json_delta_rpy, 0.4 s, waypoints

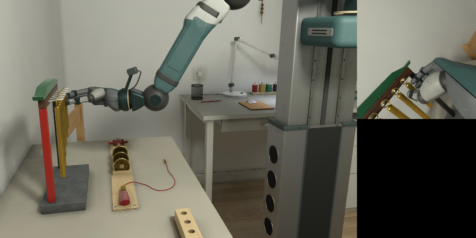R -44 -780 1027, 45 -89 -6, -89 -45 -1, 15, tips 15 32 124, 22 62 126, 4 62 126. Base. Camera 938 -697 1217, -94 21 -25, 22 98 0

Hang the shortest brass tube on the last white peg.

{"arm": {"position": {"x": -9.2, "y": 51.8, "z": -3.4}, "rotation": {"roll": 0.0, "pitch": 0.0, "yaw": -1.2}, "grip": 0.47, "thumb": {"thumb_x": 0.0, "thumb_y": -16.0, "thumb_z": 0.0}, "index": {"index_x": 0.0, "index_y": 16.0, "index_z": 0.0}, "middle": {"middle_x": 0.0, "middle_y": 16.0, "middle_z": 0.0}}, "base": {"forward": -0.2, "left": 0.0, "turn_left": 0.0}}
